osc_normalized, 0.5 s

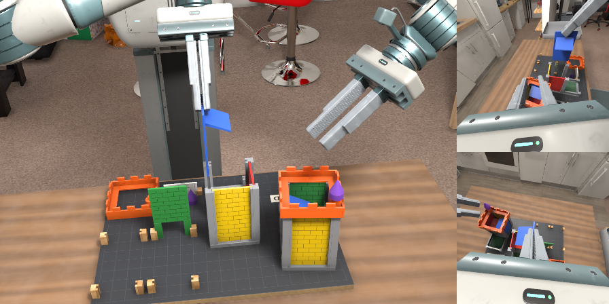R 587 86 308, 61 1 -79, 2 -100 0, 3. L 653 281 268, 29 -76 -58, -93 -36 1, 30. Camera 1378 104 753, -82 2 -57, 6 100 -5

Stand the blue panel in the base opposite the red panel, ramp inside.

[0.011, -0.001, -0.063, 0.016, -0.006, 0.000, 1.00, 0.000, 0.000, 0.000, 0.000, 0.000, 0.000, 0.53]
